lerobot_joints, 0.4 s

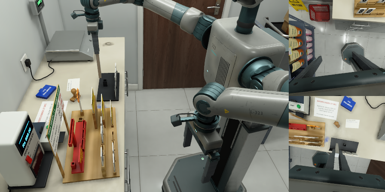R joints 108 57 -96 96 -79 98 -131, 602 -399 306, 0 0 -100, -19 -98 0, 15. L joints -18 121 23 138 112 -70 55, 385 353 285, 0 0 -100, 0 -100 0, 128. Torso joints 822. Base. Camera 674 746 937, -21 -73 -64, -96 27 1
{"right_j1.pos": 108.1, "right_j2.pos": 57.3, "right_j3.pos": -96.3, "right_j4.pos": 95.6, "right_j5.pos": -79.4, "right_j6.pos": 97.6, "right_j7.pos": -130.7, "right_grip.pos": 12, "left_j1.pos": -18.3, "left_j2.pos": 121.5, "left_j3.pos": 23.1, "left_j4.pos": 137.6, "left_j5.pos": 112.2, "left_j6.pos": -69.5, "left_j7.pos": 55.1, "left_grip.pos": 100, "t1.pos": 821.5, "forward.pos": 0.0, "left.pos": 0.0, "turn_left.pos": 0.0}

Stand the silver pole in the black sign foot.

{"right_j1.pos": 104.7, "right_j2.pos": 66.2, "right_j3.pos": -98.5, "right_j4.pos": 97.7, "right_j5.pos": -83.3, "right_j6.pos": 94.3, "right_j7.pos": -137.2, "right_grip.pos": 0, "left_j1.pos": -18.3, "left_j2.pos": 121.5, "left_j3.pos": 23.1, "left_j4.pos": 137.5, "left_j5.pos": 112.3, "left_j6.pos": -69.6, "left_j7.pos": 55.0, "left_grip.pos": 100, "t1.pos": 820.9, "forward.pos": 0.0, "left.pos": 0.1, "turn_left.pos": 0.0}
